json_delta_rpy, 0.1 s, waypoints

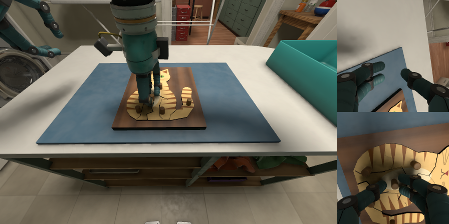R 403 44 45, 6 -1 -100, 99 -8 7, 19, tips 0 -19 146, 12 17 147, -12 17 147. L 499 286 141, 60 1 -80, 76 -30 57, 26, tips 0 22 146, 12 -21 147, -12 -21 147. Base. Head 0 50. Camera 185 0 239, 64 0 -77, 0 -100 0

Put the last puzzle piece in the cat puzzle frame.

{"right": {"position": {"x": -0.2, "y": 0.1, "z": 37.1}, "rotation": {"roll": 0.0, "pitch": 0.8, "yaw": -0.2}, "grip": 0.42, "thumb": {"thumb_x": 0.0, "thumb_y": -16.7, "thumb_z": -0.3}, "index": {"index_x": 0.0, "index_y": 17.7, "index_z": -0.3}, "middle": {"middle_x": 0.0, "middle_y": 16.7, "middle_z": -0.2}}, "left": {"position": {"x": -0.3, "y": -0.2, "z": -0.4}, "rotation": {"roll": -0.5, "pitch": 0.1, "yaw": 0.5}, "thumb": {"thumb_x": 0.0, "thumb_y": 0.1, "thumb_z": 0.0}, "index": {"index_x": 0.0, "index_y": 0.0, "index_z": 0.1}, "middle": {"middle_x": 0.0, "middle_y": -0.8, "middle_z": -0.2}}, "base": {"forward": 0.3, "left": -0.1, "turn_left": 0.0}, "head": {"pan": -0.1, "tilt": -0.2}}
